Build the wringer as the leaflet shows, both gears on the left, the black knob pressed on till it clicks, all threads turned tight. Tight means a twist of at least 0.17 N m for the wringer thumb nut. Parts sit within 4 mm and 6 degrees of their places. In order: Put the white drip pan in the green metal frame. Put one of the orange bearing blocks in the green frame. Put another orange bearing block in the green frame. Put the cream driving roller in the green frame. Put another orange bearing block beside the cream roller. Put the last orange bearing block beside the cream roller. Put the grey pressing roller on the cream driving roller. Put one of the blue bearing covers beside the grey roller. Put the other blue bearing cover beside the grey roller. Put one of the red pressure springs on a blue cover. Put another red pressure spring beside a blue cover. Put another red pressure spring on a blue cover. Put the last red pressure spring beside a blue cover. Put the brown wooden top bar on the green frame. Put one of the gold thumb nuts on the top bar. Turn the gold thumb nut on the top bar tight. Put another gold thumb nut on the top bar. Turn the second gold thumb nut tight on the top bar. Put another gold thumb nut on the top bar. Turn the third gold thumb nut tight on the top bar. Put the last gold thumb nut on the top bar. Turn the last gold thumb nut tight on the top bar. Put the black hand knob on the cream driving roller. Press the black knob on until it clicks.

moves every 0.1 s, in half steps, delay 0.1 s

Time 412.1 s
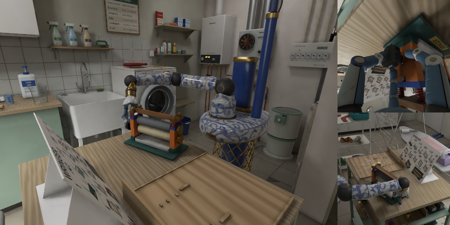C518 R449587482508581442589468468044t500478647i529517646m470517647e513538559

Rt500529488
R503500497500500500500t500532483
R509498495t500531480
R511496495t500531478
Rt500532476i499499501
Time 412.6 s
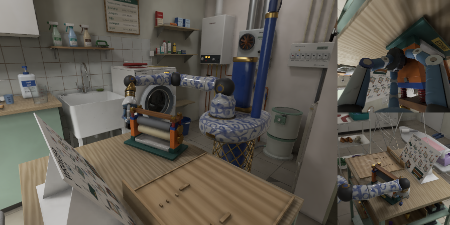C518 R447588482507581442589469467036t500492645i530518646m470518647e513538559

Rt500532474i499497501m502497499
Rt500532473i498496501m502496499
Ri497495499m503494498
Ri496495498m503493498
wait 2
R514496492t500517489i499500500m501499500
R513500490t500500501i500500501m501500500
R512502489t500499500i501501500m499500500
